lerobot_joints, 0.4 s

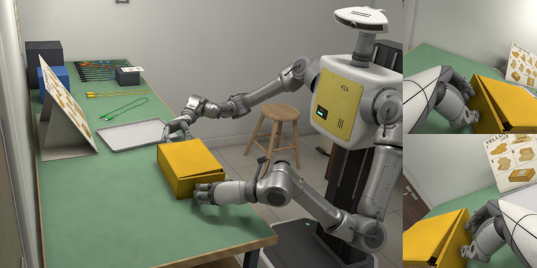R joints 24 43 -26 115 47 -41 75, 671 -145 846, 13 86 -50, 99 -12 5, 33, tips 15 26 134, 25 75 135, 7 75 135, -11 75 132. L joints 22 23 -10 114 47 -59 58, 673 126 845, 12 -86 -50, -99 -11 -5, 31, tips 15 -27 134, 25 -74 136, 7 -75 135, -11 -76 131. Torso joints 589. Base. Camera 1099 1002 1510, -37 -82 -44, -92 38 7
{"right_j1.pos": 24.4, "right_j2.pos": 43.1, "right_j3.pos": -26.4, "right_j4.pos": 114.8, "right_j5.pos": 46.6, "right_j6.pos": -41.2, "right_j7.pos": 75.0, "right_grip.pos": 31, "right_thumb_x.pos": 14.5, "right_thumb_y.pos": 25.9, "right_thumb_z.pos": 133.9, "right_index_x.pos": 24.7, "right_index_y.pos": 74.7, "right_index_z.pos": 135.3, "right_middle_x.pos": 6.6, "right_middle_y.pos": 74.9, "right_middle_z.pos": 135.3, "right_ring_x.pos": -11.2, "right_ring_y.pos": 75.3, "right_ring_z.pos": 131.5, "left_j1.pos": 21.8, "left_j2.pos": 23.4, "left_j3.pos": -10.4, "left_j4.pos": 114.2, "left_j5.pos": 46.6, "left_j6.pos": -59.2, "left_j7.pos": 57.9, "left_grip.pos": 30, "left_thumb_x.pos": 14.7, "left_thumb_y.pos": -27.2, "left_thumb_z.pos": 134.2, "left_index_x.pos": 24.6, "left_index_y.pos": -74.4, "left_index_z.pos": 135.6, "left_middle_x.pos": 6.6, "left_middle_y.pos": -74.8, "left_middle_z.pos": 135.5, "left_ring_x.pos": -11.2, "left_ring_y.pos": -75.7, "left_ring_z.pos": 131.0, "t1.pos": 589.0, "forward.pos": 0.0, "left.pos": 0.0, "turn_left.pos": 0.0}

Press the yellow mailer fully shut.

{"right_j1.pos": 23.3, "right_j2.pos": 43.2, "right_j3.pos": -25.5, "right_j4.pos": 115.2, "right_j5.pos": 45.8, "right_j6.pos": -40.9, "right_j7.pos": 75.4, "right_grip.pos": 31, "right_thumb_x.pos": 14.5, "right_thumb_y.pos": 26.6, "right_thumb_z.pos": 134.0, "right_index_x.pos": 24.9, "right_index_y.pos": 75.4, "right_index_z.pos": 135.3, "right_middle_x.pos": 6.6, "right_middle_y.pos": 75.3, "right_middle_z.pos": 135.3, "right_ring_x.pos": -11.2, "right_ring_y.pos": 75.3, "right_ring_z.pos": 131.5, "left_j1.pos": 26.9, "left_j2.pos": 29.9, "left_j3.pos": -10.2, "left_j4.pos": 112.2, "left_j5.pos": 58.4, "left_j6.pos": -61.1, "left_j7.pos": 47.3, "left_grip.pos": 31, "left_thumb_x.pos": 14.4, "left_thumb_y.pos": -26.6, "left_thumb_z.pos": 134.7, "left_index_x.pos": 24.5, "left_index_y.pos": -74.8, "left_index_z.pos": 135.4, "left_middle_x.pos": 6.6, "left_middle_y.pos": -74.8, "left_middle_z.pos": 135.5, "left_ring_x.pos": -11.2, "left_ring_y.pos": -75.0, "left_ring_z.pos": 131.1, "t1.pos": 588.5, "forward.pos": 0.0, "left.pos": 0.0, "turn_left.pos": 0.0}
